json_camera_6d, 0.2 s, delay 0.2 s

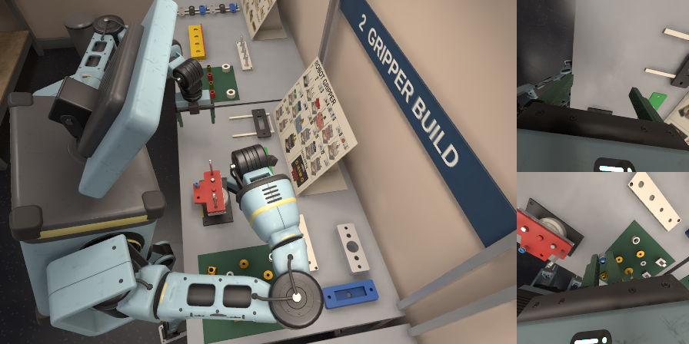R -25 96 902, -3 57 82, 88 40 -25, 13. L -219 -181 1147, -3 57 82, 98 -12 12, 102. Base. Camera 971, 3 -57 -82
{"right": {"position": [-0.025, 0.096, 0.902], "rotation": [0.474, -0.714, 0.515, 0.880, 0.401, -0.253], "gripper": 0.013}, "left": {"position": [-0.219, -0.181, 1.147], "rotation": [-0.171, -0.810, 0.561, 0.985, -0.125, 0.120], "gripper": 0.102}, "base": [0.000, 0.000, 0.000]}

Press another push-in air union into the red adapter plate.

{"right": {"position": [-0.121, 0.041, 0.915], "rotation": [0.201, -0.795, 0.572, 0.979, 0.180, -0.093], "gripper": 0.000}, "left": {"position": [-0.219, -0.181, 1.146], "rotation": [-0.171, -0.810, 0.561, 0.985, -0.125, 0.119], "gripper": 0.102}, "base": [0.000, 0.000, 0.000]}
